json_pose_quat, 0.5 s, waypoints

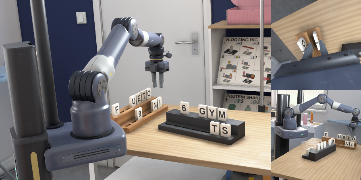R 522 461 939, 0 0 -100, 60 -80 -1, 26. Base. Camera -296 -1511 1472, 32 91 -25, 93 -35 -7
{"arm": {"position": [0.522, 0.461, 0.939], "rotation": [0.002, -0.949, -0.316, 0.002], "gripper": 0.026}, "base": [0.000, 0.000, 0.000]}

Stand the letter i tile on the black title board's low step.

{"arm": {"position": [0.521, 0.461, 0.866], "rotation": [-0.002, -0.947, -0.320, 0.002]}}
